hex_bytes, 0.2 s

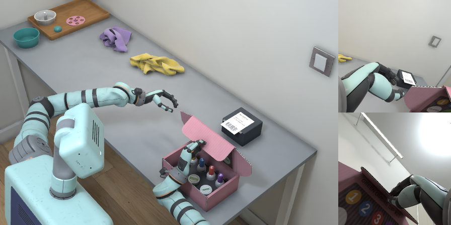R 108 1115 1086, 76 -6 65, -4 -100 -5, 0, tips 13 35 104, 17 47 106, 5 49 106. L 11 1118 1287, 79 42 -45, -49 0 -87, 22, tips 13 -22 105, 17 -56 105, 3 -57 105. Base. Camera 2070, 0 67 75, 100 0 0

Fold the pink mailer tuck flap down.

8057D381A800800800FF4800800800800800800800800800800800800800800800BAC800800800800800800800800800800800800
